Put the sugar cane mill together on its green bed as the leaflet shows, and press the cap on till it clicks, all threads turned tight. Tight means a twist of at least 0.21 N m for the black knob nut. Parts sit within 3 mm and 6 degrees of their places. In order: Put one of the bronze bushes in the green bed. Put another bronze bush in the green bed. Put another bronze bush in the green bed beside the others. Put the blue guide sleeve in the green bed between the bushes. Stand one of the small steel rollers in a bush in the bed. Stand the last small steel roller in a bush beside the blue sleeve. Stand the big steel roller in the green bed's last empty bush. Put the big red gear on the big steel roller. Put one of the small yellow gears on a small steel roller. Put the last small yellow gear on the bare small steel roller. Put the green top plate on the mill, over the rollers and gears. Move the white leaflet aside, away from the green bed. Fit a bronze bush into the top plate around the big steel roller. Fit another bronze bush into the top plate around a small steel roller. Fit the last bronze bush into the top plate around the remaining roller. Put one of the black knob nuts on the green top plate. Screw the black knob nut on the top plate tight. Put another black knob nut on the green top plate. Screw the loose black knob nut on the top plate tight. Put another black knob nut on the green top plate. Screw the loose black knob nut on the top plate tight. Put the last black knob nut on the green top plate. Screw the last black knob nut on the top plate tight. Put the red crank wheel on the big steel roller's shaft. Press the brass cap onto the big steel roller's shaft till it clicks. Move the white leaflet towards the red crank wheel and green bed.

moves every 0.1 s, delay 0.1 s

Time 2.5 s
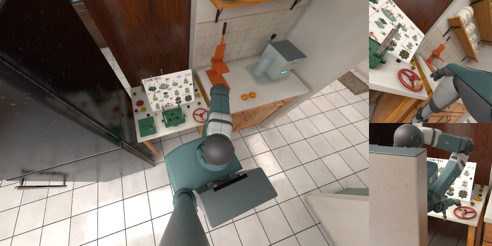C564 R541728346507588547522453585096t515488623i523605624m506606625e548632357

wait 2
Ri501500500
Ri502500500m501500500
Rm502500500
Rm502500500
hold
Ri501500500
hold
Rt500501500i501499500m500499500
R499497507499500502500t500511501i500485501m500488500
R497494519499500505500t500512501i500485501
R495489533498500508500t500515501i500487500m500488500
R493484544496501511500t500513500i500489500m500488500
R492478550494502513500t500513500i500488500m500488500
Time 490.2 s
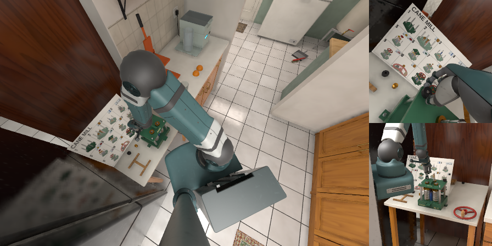C564 R425687326500600500411500545004t503533624i525561625m507543574e478551303

Rt514510497i494492497
Rt513511497i495491497
Rt512512497
Rt507496500i497505500
Rt507494500i498507500
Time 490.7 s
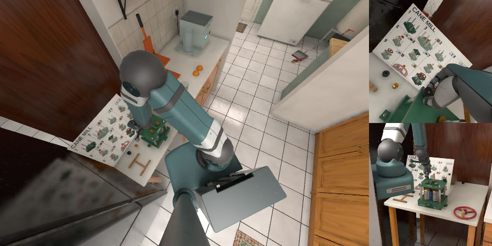C564 R425687326500600500411500545009t510529624i516564625m507543574e478551303

Rt503494500i500507500
Rt494497500i507503500
Rt486502500i514498500
Rt483507500i516493500
Rt488509500i511492500
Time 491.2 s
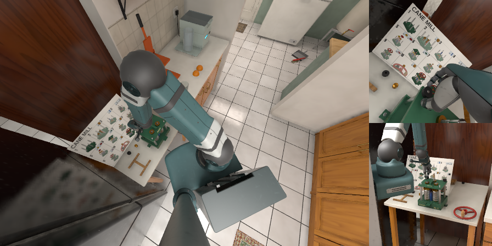C564 R425687326500600500411500545018t509524624i522571625m507543574e478551303

Rt497511500i503490499
Rt506513499i495488498
Rt510513499i492487497
Rt511507500i495492498
Ri496493498
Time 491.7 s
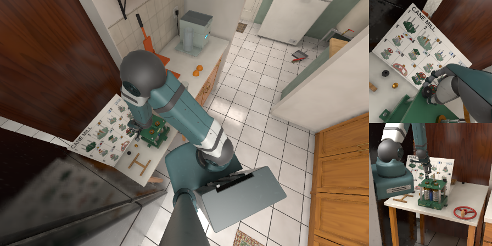C564 R425687326500600500411500546000t501536624i528559625m507543574e478551303

Ri496493497
Rt511506499i495493497
hold
Rt512507498i495493497
hold
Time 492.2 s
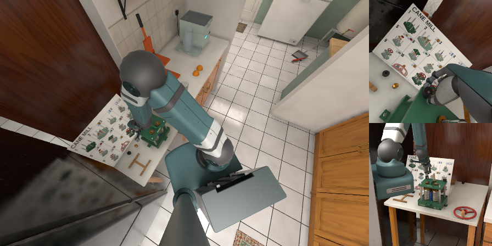C564 R425687325500600500411500545002t501535624i526560624m507543574e478551303

Rt513507499i495494497
hold
Rt505495501i500505500
Rt503493501i502507501
Rt503493501i503507501
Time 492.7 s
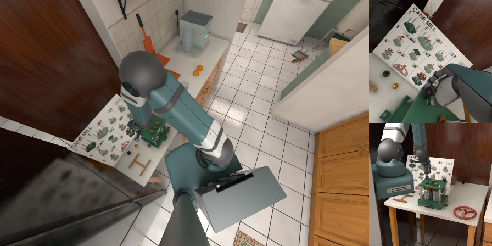C564 R425687325500600500411500545006t501532623i524563624m507543574e478551303

Rt499497501i503503501
Rt496501500i505499500
Rt494504500i506496500
Rt495505500i506496500
Rt499506500i501494499
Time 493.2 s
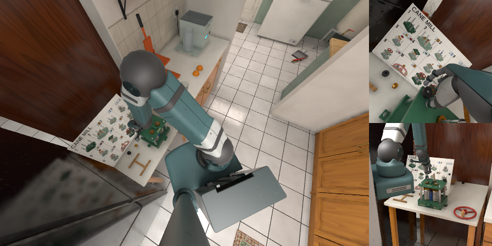C564 R425687326500600500411500545010t499529624i531565625m507543574e478551303

Rt506510500i496491498
Rt510513499i492487497
Rt512508500i494491498
hold
hold
Ri496493497
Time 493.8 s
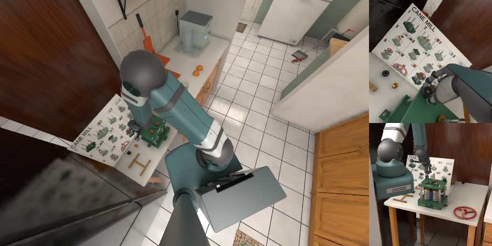C564 R425687326500600500411500545001t502535625i529559625m507543574e478551303

Rt510507499i495493497
hold
Rt511507498i495493497
Rt512507499i496493497
hold
Rt510509499i497492497
Rt507504500i499497499
Rt503496501i502505500
Rt501493501i503508501
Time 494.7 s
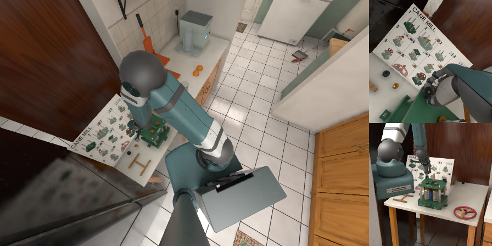C564 R425687325500600500411500545002t500534623i526560624m507543574e478551303

Rt503492501i500508501
Rt506493501i495507501
Rt510494500i490505500
Rt512496500i490503500
Rt499501500i502499500
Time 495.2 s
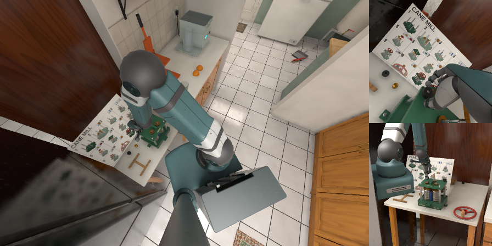C564 R425687326500600500411500545016t507525625i522570625m507543574e478551303

Rt501500500i500499500
Rt503499500i497500500
Rt506497500i495501500
Ri497502500
Ri498501500
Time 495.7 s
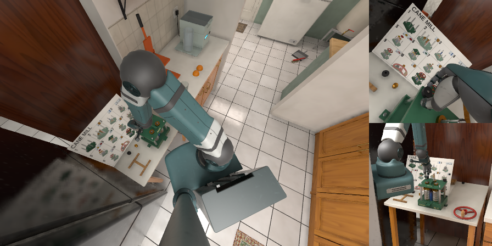C564 R425687326500600500411500546020t515522625i516571625m507543574e478551303

Ri499501500
R500501501
hold
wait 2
Rt500506500i500495500
hold
